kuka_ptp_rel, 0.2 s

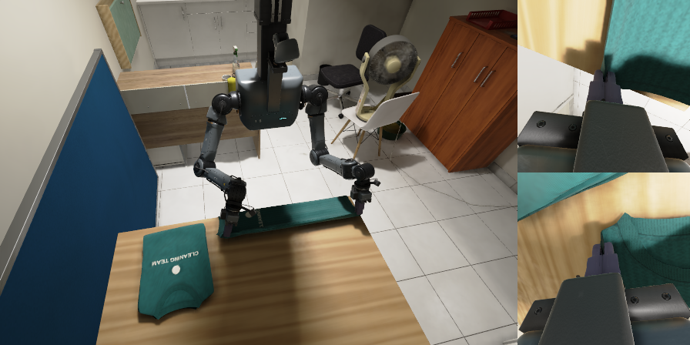R joints 32 26 -32 100 40 -106 79, 592 -304 835, 38 -31 -87, -92 -1 -39, 4. L joints 24 3 7 103 13 -104 -109, 588 328 832, 39 0 -92, -92 -1 -39, 4. Torso joints 291. Base. Camera 1142 -273 1838, -65 13 -75, 18 98 1

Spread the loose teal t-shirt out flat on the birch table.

R: PTP_REL {A1 2.13, A2 -2.67, A3 1.22, A4 -4.93, A5 -0.96, A6 1.23, A7 -1.55}
R: GRIP(0.0)
L: PTP_REL {A1 3.31, A2 0.18, A3 -0.24, A4 -4.97, A5 -0.40, A6 0.60, A7 0.43}
L: GRIP(2.1)
